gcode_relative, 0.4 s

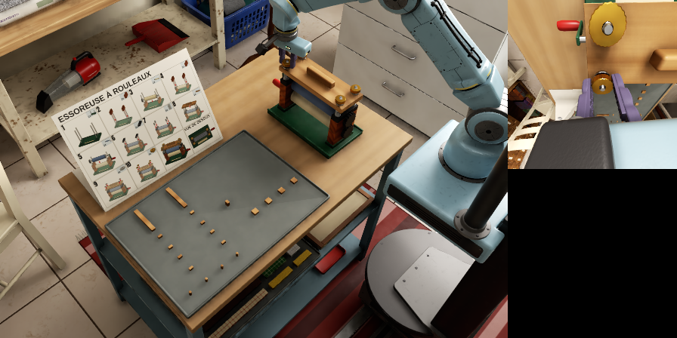R 622 172 207, 0 0 -100, -98 -17 0, 26. Base. Camera -169 1056 1168, 45 -43 -78, -69 -72 0

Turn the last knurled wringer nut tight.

G91 G1 X-3.5 Y-10.0 Z-0.2 A0.0 B0.3 C-49.1 S0.0
